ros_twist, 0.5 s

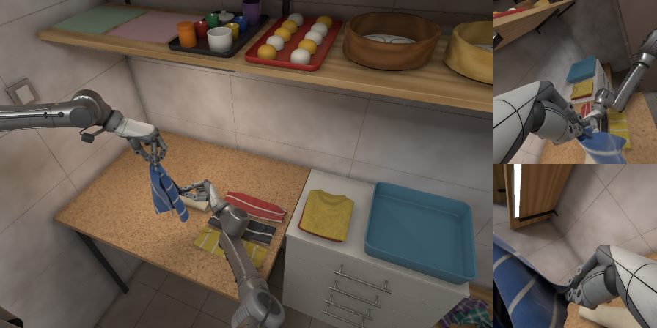R 688 202 983, -26 95 -17, 91 30 28, 0, tips 17 44 135, 26 54 136, 4 52 135, -11 47 60. L 618 218 1198, 1 -10 -99, -50 86 -9, 0, tips 18 -47 134, 28 -54 136, 6 -59 133, -11 -47 60. Base. Camera 143 -339 1806, 64 33 -69, 41 -91 -5

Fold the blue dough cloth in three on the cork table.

right_twist: {linear: {x: 0.001, y: 0.006, z: -0.002}, angular: {x: -0.01, y: 0.00, z: 0.00}}
right_gripper: {position: 0.000}
right_thumb: {thumb_x: 0.000, thumb_y: 0.000, thumb_z: 0.000}
right_index: {index_x: 0.000, index_y: 0.000, index_z: 0.000}
right_middle: {middle_x: 0.000, middle_y: 0.000, middle_z: 0.000}
right_ring: {ring_x: 0.000, ring_y: 0.000, ring_z: 0.000}
left_twist: {linear: {x: 0.001, y: 0.007, z: -0.001}, angular: {x: -0.01, y: 0.00, z: 0.00}}
left_gripper: {position: 0.000}
left_thumb: {thumb_x: 0.000, thumb_y: 0.000, thumb_z: 0.000}
left_index: {index_x: 0.000, index_y: 0.000, index_z: 0.000}
left_middle: {middle_x: 0.000, middle_y: 0.000, middle_z: 0.000}
left_ring: {ring_x: 0.000, ring_y: 0.000, ring_z: 0.000}
cmd_vel: {linear: {x: 0.000, y: 0.005}, angular: {z: -0.001}}
